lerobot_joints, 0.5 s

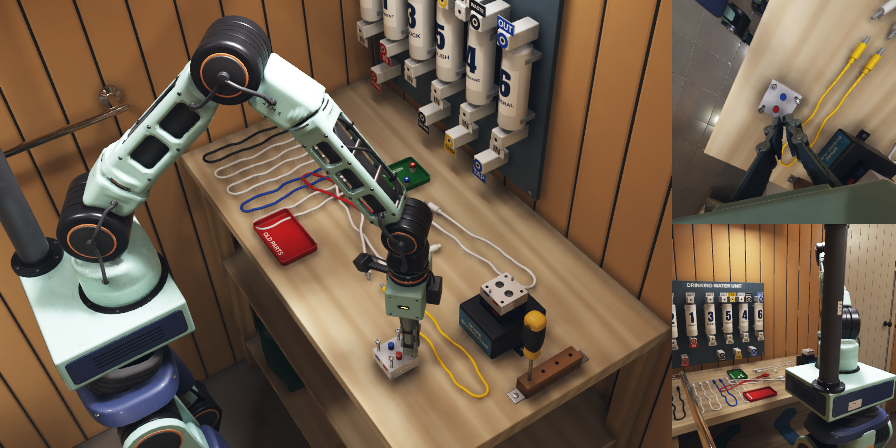R joints 27 40 -11 108 13 34 -2, 412 -282 924, 0 0 -100, 70 71 0, 7. Torso joints 444. Base. Camera -32 -977 2037, 31 64 -70, 86 -50 -9
{"j1.pos": 27.4, "j2.pos": 39.5, "j3.pos": -11.3, "j4.pos": 107.6, "j5.pos": 12.9, "j6.pos": 34.1, "j7.pos": -2.3, "grip.pos": 5, "t1.pos": 443.6, "forward.pos": 0.0, "left.pos": 0.0, "turn_left.pos": 0.0}

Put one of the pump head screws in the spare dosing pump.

{"j1.pos": 23.1, "j2.pos": 37.7, "j3.pos": -13.5, "j4.pos": 92.2, "j5.pos": 10.6, "j6.pos": 51.2, "j7.pos": 4.2, "grip.pos": 0, "t1.pos": 443.7, "forward.pos": 0.0, "left.pos": -0.2, "turn_left.pos": 0.0}
